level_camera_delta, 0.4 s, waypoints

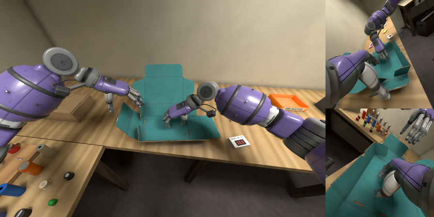R 61 436 307, -1 100 0, -100 -1 0, 41, tips 12 22 124, 21 78 125, 4 77 125, -12 77 121. L -149 312 306, 8 100 3, -98 8 -20, 96, tips 15 10 124, 21 -100 125, 4 -104 125, -13 -103 122. Base. Head 0 46. Camera 473, 0 72 69, 100 0 0

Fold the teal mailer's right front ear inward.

R525436478505500501532t502479500i500513500m500514500r500515500 L573509483524508506482t500490502i500508501m500508500r500511500 B500500500 E500500
